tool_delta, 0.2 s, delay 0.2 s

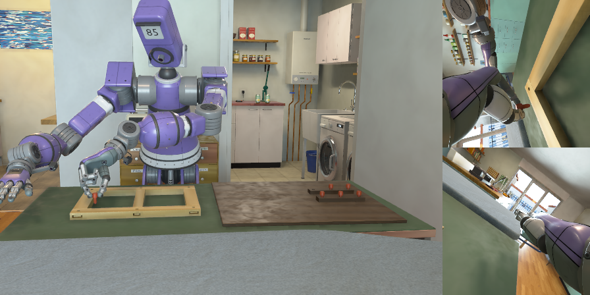R -515 354 1001, 10 88 -47, 18 -48 -86, 30, tips 55 104 74, 27 143 97, 4 153 102, -17 145 98. L -343 318 1091, 22 65 -73, 96 -1 28, 4, tips 15 -32 125, 16 -58 126, 6 -43 69, -10 -41 61. Base. Camera 1243, 0 17 99, 100 -1 0

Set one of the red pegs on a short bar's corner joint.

R500500500500500500501m500499501r500500500 L506459506515500513496t501496499i501504499m500500501r500501501 B500500500
